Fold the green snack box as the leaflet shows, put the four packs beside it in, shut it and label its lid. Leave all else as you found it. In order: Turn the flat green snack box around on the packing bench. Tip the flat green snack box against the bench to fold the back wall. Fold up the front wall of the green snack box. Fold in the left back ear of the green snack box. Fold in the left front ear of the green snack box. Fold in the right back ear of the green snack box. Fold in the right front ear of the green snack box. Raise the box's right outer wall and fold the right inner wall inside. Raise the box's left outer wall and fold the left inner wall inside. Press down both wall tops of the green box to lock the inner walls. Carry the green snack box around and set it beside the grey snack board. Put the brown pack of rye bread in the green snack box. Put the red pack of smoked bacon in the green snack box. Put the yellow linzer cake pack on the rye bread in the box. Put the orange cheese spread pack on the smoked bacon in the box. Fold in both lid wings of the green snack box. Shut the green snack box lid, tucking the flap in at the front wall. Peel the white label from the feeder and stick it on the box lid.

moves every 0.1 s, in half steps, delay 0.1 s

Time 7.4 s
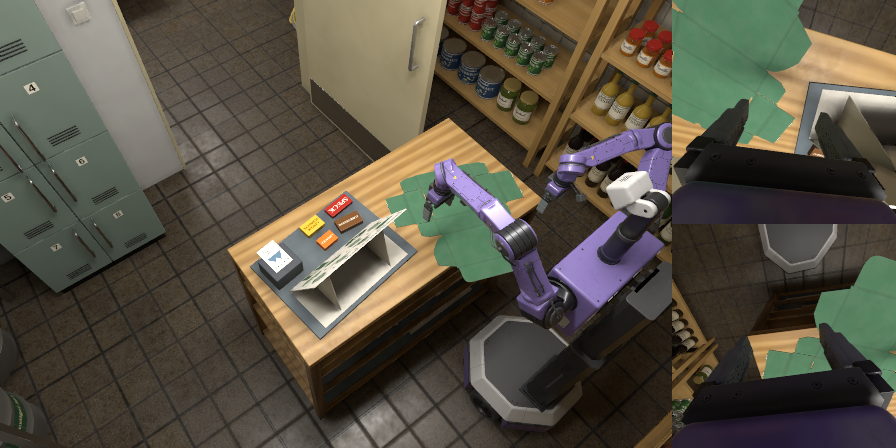C557 R683887524500600500422500437094e762831551 L578878510500600500422500437094e613802437

hold
R484518505500502500500 L497526496500494500500
R459548511500504500460 L495566491500484500460
R435574519500504500460 L493604488500474500460
R421588524500506500460 L489624486500470500460
R419590525500506500460 L487628485500468500460
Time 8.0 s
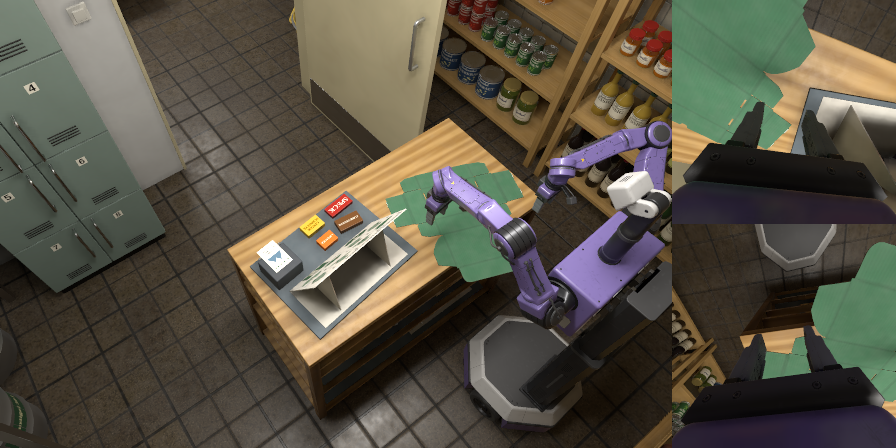C557 R676895526500600500421500439040e756831553 L578889509500600500429500430040e612803438

R421592524502506501475 L490626484500468500464
R437572518502506501500 L494600486500474500500
R463544511 L498560490
hold
L501504498
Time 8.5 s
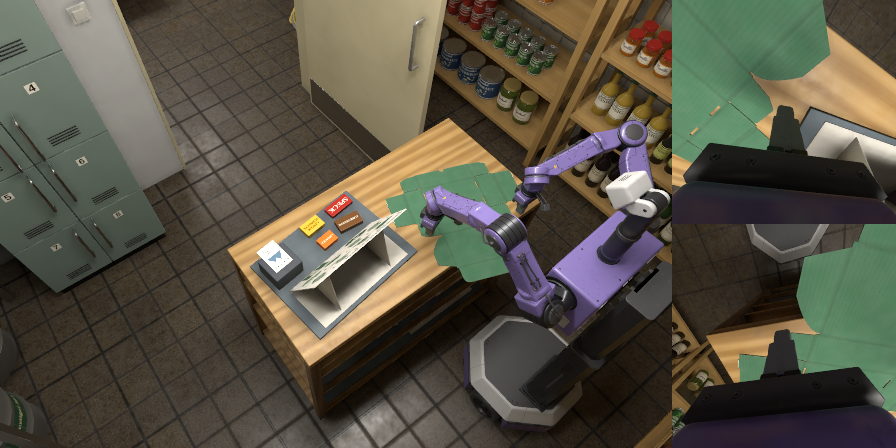C557 R663910530501600500419501442000e740835557 L576910506500600500443500418000e610808445

R501500498
hold
R493508501 L503506504
R472532502 L519532516
R456560503 L536560527
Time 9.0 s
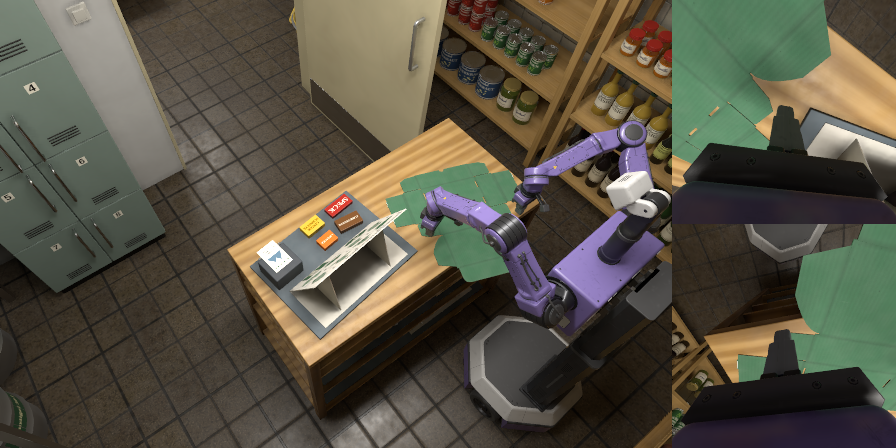C557 R662911530500600500419501442000e739835557 L576911507500600500442500418000e609809446

R454576502 L538576528
R464576505 L528576520
R470562501 L523562516
R470546498 L526546515502500501500
R459526498 L537526520
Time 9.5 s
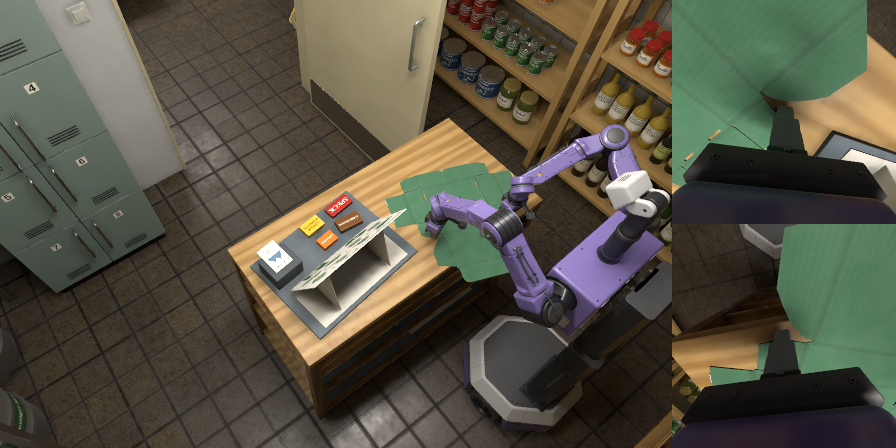C557 R654925531501600500419501442000e729841558 L582925511500600499442500418000e610814454

R457514497 L540512527
R472506493499498502500 L535508537500502500500
R492506489499496502500 L520508545
R505506485499494502500 L511508554501504498500
R512506481 L509508558501504498500
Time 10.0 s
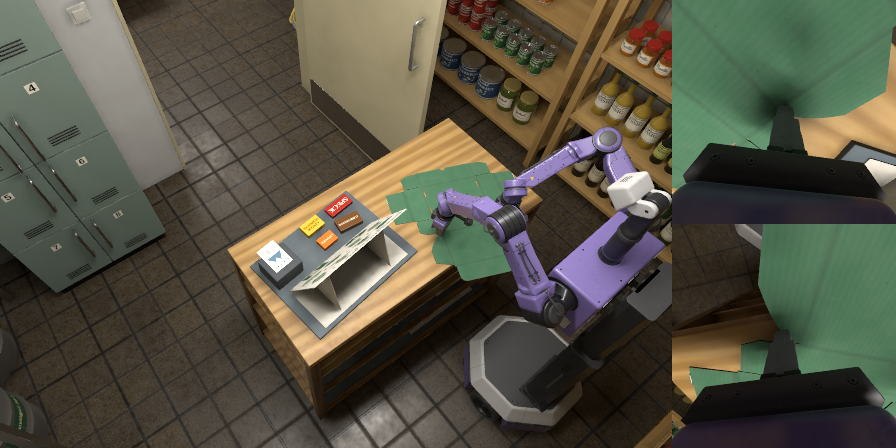C557 R649927529500600500420500441000e723843557 L589926518499600500441499419000e613817460

R512506479500494500500 L509508558501506498500
R517506475 L507508559
R532506462498494499500 L506508556501504498500
R539506457498494499500 L507508559502504501500
R515506474498494499500 L505508558500506500500
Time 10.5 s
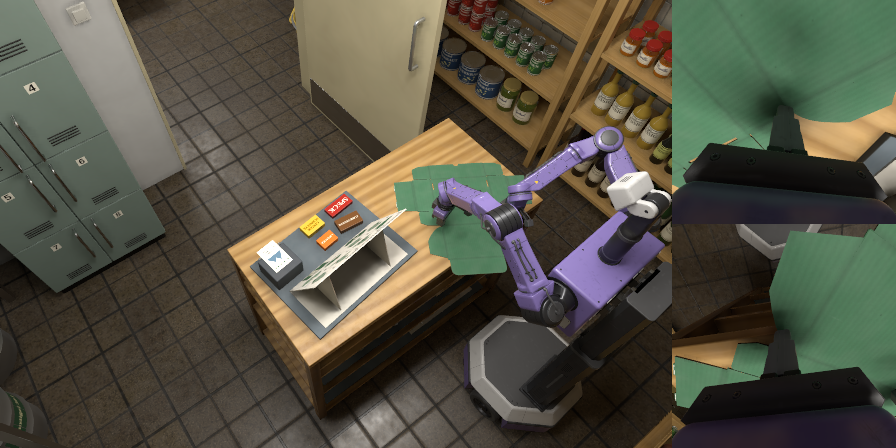C557 R652927524499600501422500438000e723842557 L590926529500600500439500421000e614823464

R482506496499494497500 L507506559502506501500
R468506502499494497500 L505506558509506504500
R468506498500492500500 L507504559518504509500
R475506492500492500500 L507504559522504513500
R479506488500492500500 L502502563524504514500
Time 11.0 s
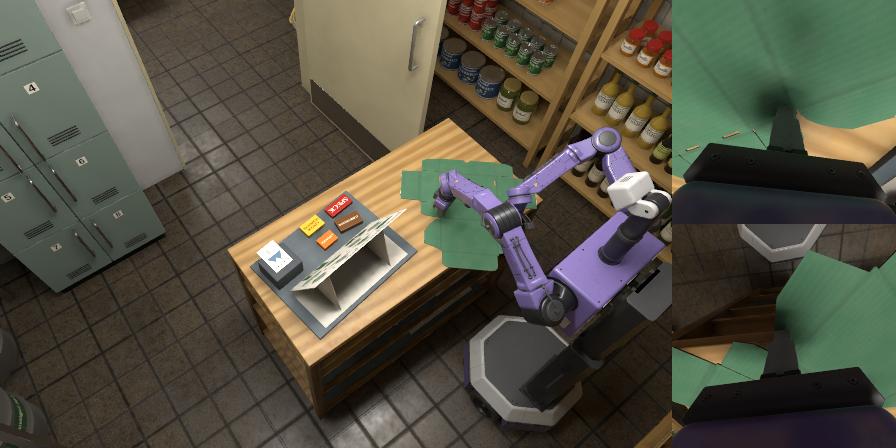C557 R650927521500600500424500435000e721842556 L592926540497600505435502424000e616828469

R479506488500494500500 L483502570524504514500
R478506487500494500500 L466502573527504513500
R475506488 L467502571527504513500
R471506490498494499500 L483502567529506514500
R469506491499494502500 L500502563528506516500
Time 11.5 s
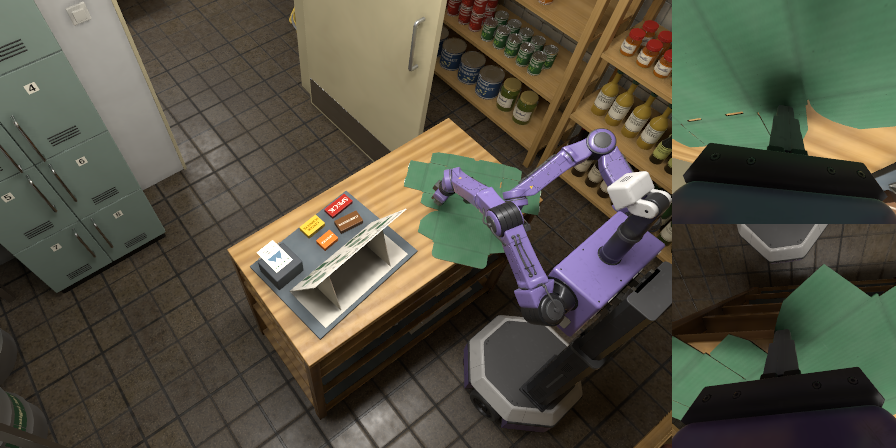C557 R646927518500600500428501431000e715842554 L589925555487596524432509427000e619831472

R469506491 L509502563529506514500
R465506494499496502500 L513502560527504513500
R464506496500496500500 L514502558525504512500e520508510
R461506498500496500500 L516502554525504512500e517510511
R464500496500496500500 L515496552526504511500e513508509
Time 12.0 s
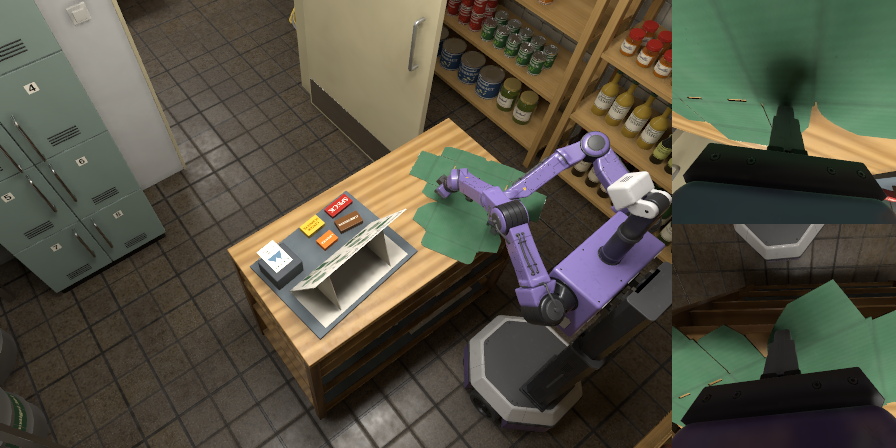C557 R639927517500600500430500429000e709843552 L592925566479588542429515432000e624833475

R478474487 L500472545519504507500
R493452479 L488450534
R503452481 L483448521
R504470487
hold
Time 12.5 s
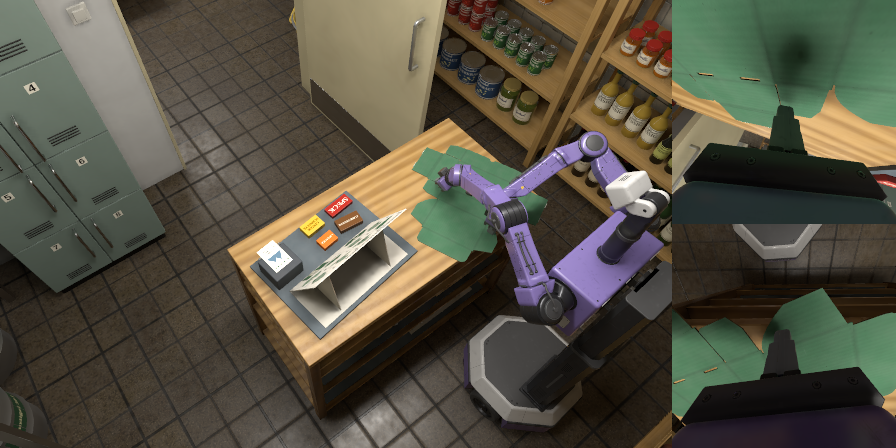C557 R637920514500600500431500428000e708840550 L591918573477584549427519434000e623832474

hold
hold
hold
R501494498e501500503 L501494498e500494500
R501482498e501488503 L501480498e500482500
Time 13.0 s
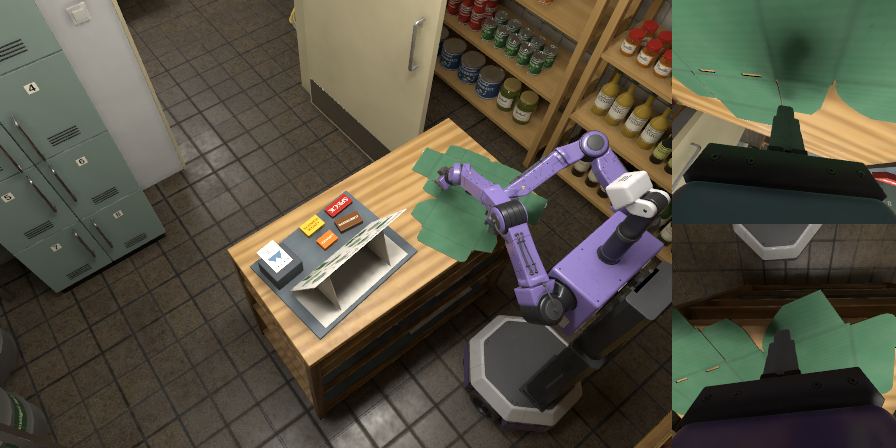C557 R637920514500600500431500428000e708840550 L591918573477584549427519434000e623832474

R500464500e501470503 L500462500e500464500
R500446500e502452501 L500446500e501450498
R500440500e503444499 L500440500e501444498
R500442500e502444501 L501442498e500446500
R500446500e500446500 L501446498e500448500
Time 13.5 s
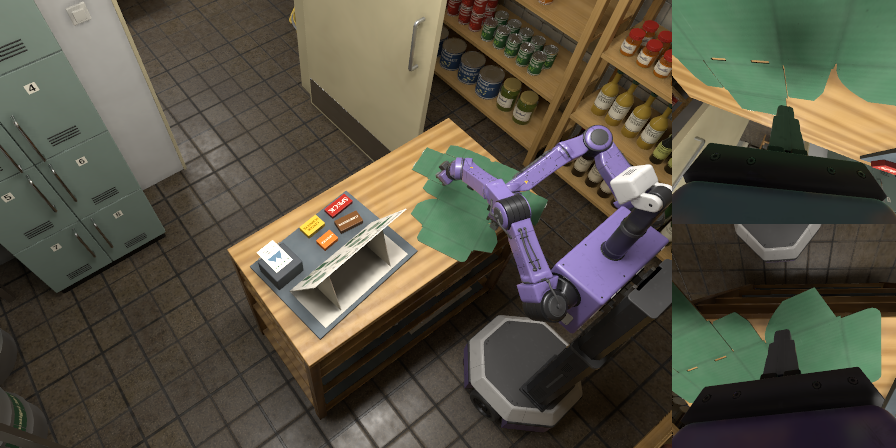C557 R637911514500600500431500428000e708833550 L591908573477584550427519434000e623825474

R500448500e500448500 L500450500e500448500
R500456500e499452502 L500458500e499452502
R500472500e497464501 L500472500e500466504
Le500482504
hold
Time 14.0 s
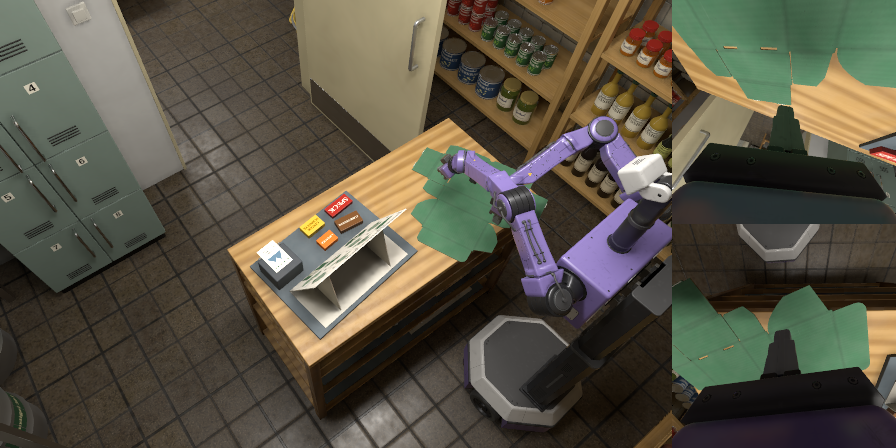C557 R637902514500600500431500428000e708823550 L591899573477584549427519434000e623814474

R500500500
hold
hold
hold
B493500498
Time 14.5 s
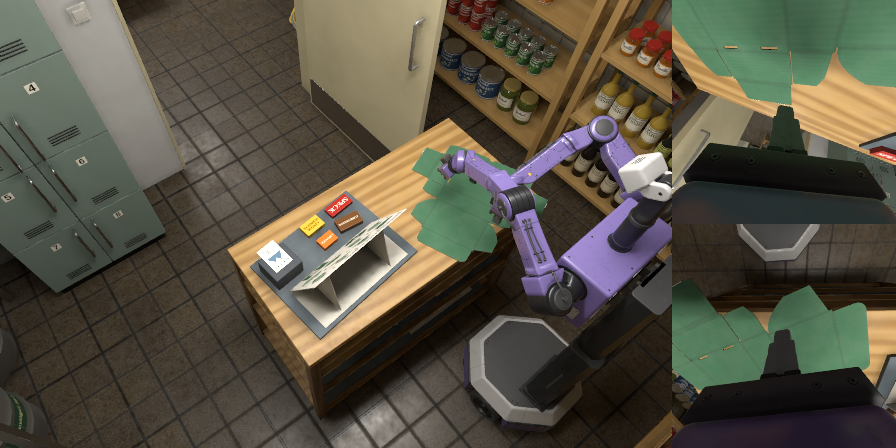C557 R637902514500600500431500428000e708822550 L591899573477584549427519434000e623814474

B480500495
B463500492
B451500489
B445501487
B446501486
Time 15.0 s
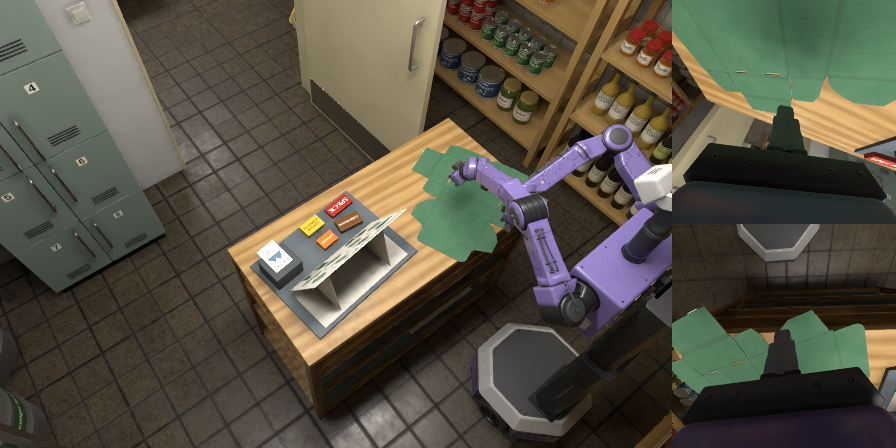C557 R648902503500600500429500430000e718822540 L604900563479584550425519436000e632814465

B453501489
B466500493
B482500497
hold
hold
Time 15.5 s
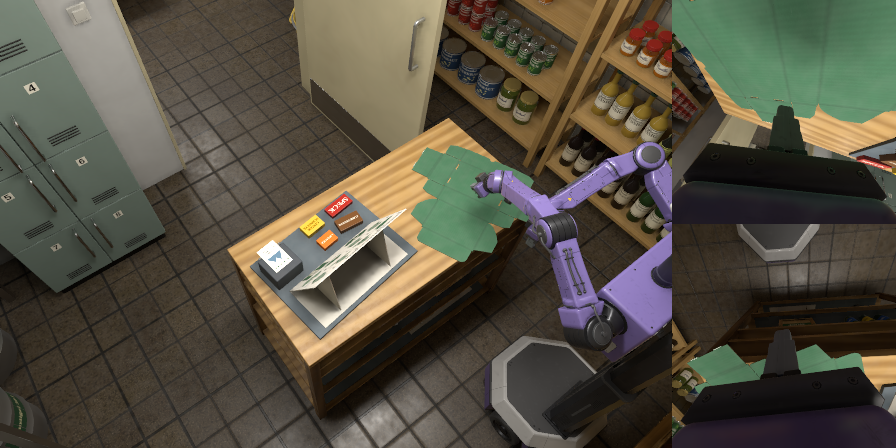C557 R662901489500600500427500432000e735822522 L620899551480584551423519439000e647814451

hold
hold
hold
hold
hold
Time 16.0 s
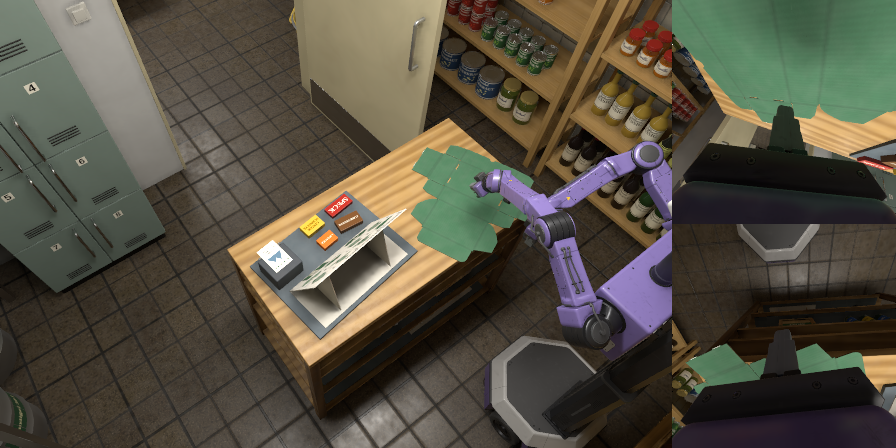C557 R662901490500600500427500432000e735822523 L620899551480584551423519439000e646814451

hold
R499510502498510513500 L495494460510500489500
R500518500495518524500 L495484420520498477500
R500524500494526535500 L494476386529496468500
R501526498492528539500 L498474377531498464500
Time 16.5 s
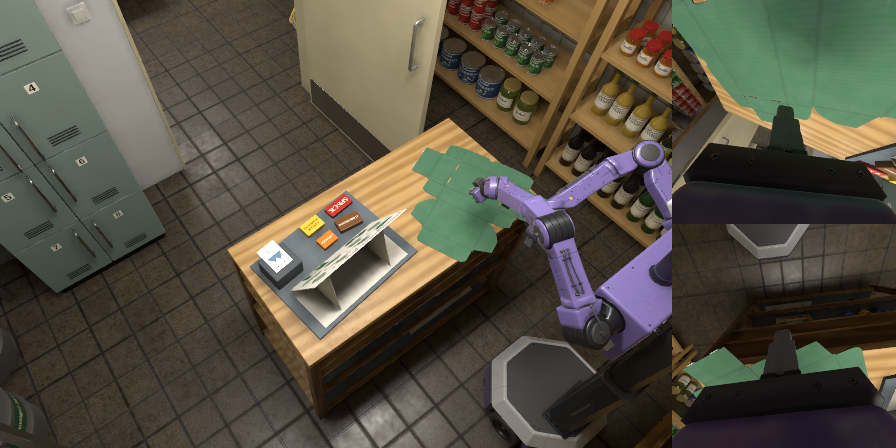C557 R662904490489599499422491438000e740825526 L618898542487581558427531440000e639804443

R501528498494528539500 L499476375532498462500
R501532498494528539500 L499478379530498461500
R503534495494526539500 L501478380530498461500
R504536491494526539500 L500478382530498461500
R506538487495524542500 L500480382531498460500
